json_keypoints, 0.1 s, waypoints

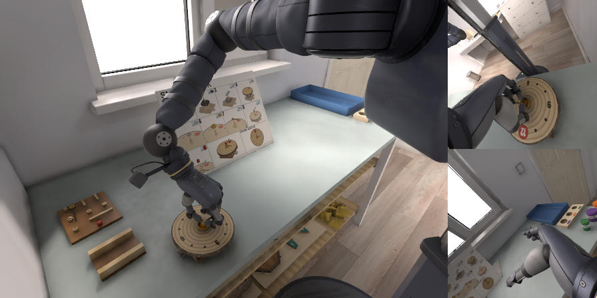R 435 -224 260, 36 88 -30, 92 -39 -3, 96, tips 15 -12 123, 21 106 124, 4 106 125, -13 107 122, -28 104 102. L 123 431 49, -1 1 -100, 52 86 0, 3, tips 16 -34 105, 19 -58 107, 6 -45 63, -10 -43 56, -22 -42 51. Base. Camera -274 444 497, 84 -13 -52, -15 -99 0
{"right": {"points": [391.1, -330.3, 295.8, 381.2, -201.8, 261.9, 488.0, -247.0, 258.1], "thumb": [14.9, -12.0, 123.1], "index": [21.1, 105.6, 124.2], "middle": [3.9, 106.3, 125.3], "ring": [-12.5, 106.7, 121.6], "little": [-28.1, 104.4, 102.2]}, "left": {"points": [123.7, 430.5, 168.7, 128.6, 440.8, 48.7, 117.0, 421.5, 48.7], "thumb": [16.5, -34.0, 105.2], "index": [19.1, -57.8, 106.9], "middle": [6.2, -45.4, 63.4], "ring": [-10.1, -43.2, 56.4], "little": [-21.7, -42.1, 51.2]}, "base": [0.0, 0.0, 0.000]}

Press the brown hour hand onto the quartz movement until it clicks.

{"right": {"points": [391.0, -328.9, 297.1, 381.1, -200.5, 262.8, 487.9, -245.6, 259.2]}, "left": {"points": [124.5, 430.6, 168.1, 128.9, 439.1, 48.1, 118.7, 422.0, 48.2], "thumb": [16.9, -36.5, 104.1], "index": [19.5, -54.3, 105.8], "middle": [6.2, -44.4, 64.0], "ring": [-10.2, -43.4, 56.0], "little": [-21.3, -42.1, 51.4]}, "base": [-0.3, 0.0, 0.000]}
